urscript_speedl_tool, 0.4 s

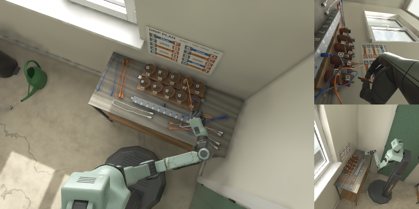R 256 1348 290, 40 44 80, -69 -43 58, 0, tips 23 41 128, 25 67 131, 8 54 76, -14 52 67. Base. Camera 1519, 0 97 24, 100 0 0

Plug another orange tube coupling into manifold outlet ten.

speedl(in_tool([0.115, -0.008, 0.015, -0.36, 0.00, -0.60]), a=5)
rq_move(254)
set_thumb([0.000, 0.000, 0.000])
set_index([0.000, 0.000, 0.000])
set_middle([0.000, 0.000, 0.000])
set_ring([0.000, 0.000, 0.000])
set_base([0.000, 0.000, 0.000])
